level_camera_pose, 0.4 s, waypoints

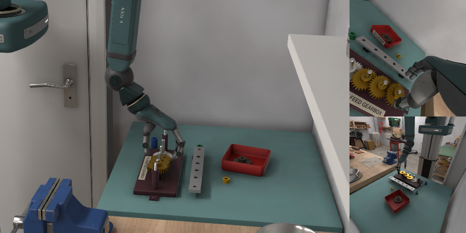R -15 674 1433, 0 100 0, 98 0 -18, 64, tips 15 7 125, 21 86 126, 4 86 125. Camera 775, 1 37 93, 100 -3 0
R496669608500600500598500482064t500500500i500500500m500500500

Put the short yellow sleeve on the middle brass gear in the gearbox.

R519662611500600500599500486064t500501500i500501500m500502500
